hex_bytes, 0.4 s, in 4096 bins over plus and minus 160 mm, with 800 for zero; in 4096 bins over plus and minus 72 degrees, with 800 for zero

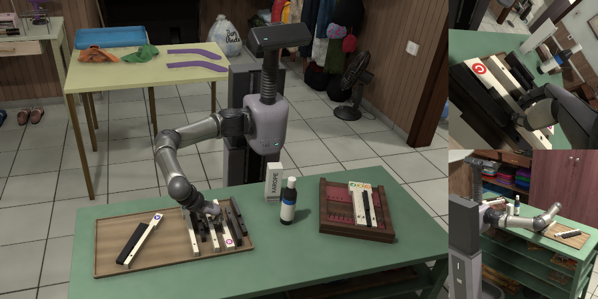R -31 916 937, 0 100 0, 97 0 24, 10, tips 13 28 104, 20 51 105, 5 51 105, -8 34 53. Base. Camera 945, 1 55 83, 100 -2 0

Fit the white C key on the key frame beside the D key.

7FA8016BD800800800FFF7F97F48067FD7F47FC7FA7E77F28008017E3800800800
